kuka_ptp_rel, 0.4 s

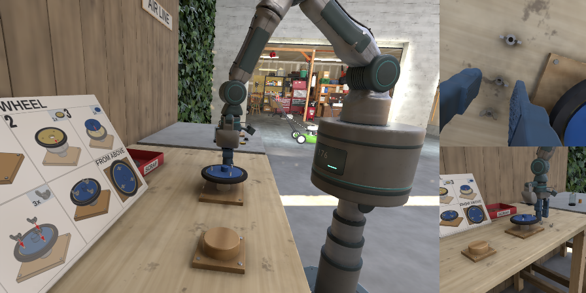R joints 5 48 109 0 22 19, 542 -45 861, 0 0 -100, 41 91 0, 40. Torso joints 271. Base. Camera 816 672 1122, -31 -92 -24, -95 31 5

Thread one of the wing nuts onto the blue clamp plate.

PTP_REL {A1 0.35, A2 2.65, A3 -0.86, A4 0.00, A5 -1.73, A6 -0.36}
GRIP(33.1)
